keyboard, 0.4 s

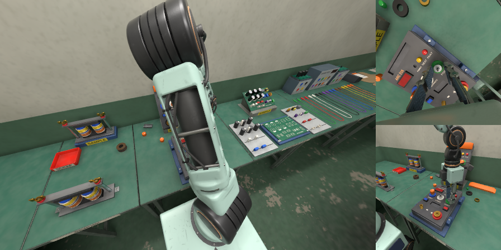R 80 590 436, 0 100 -1, 96 -1 -28, 34. Base. Camera 681, 0 72 69, 100 0 0

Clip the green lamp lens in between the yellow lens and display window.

> d5 r17 w10 i1 q3
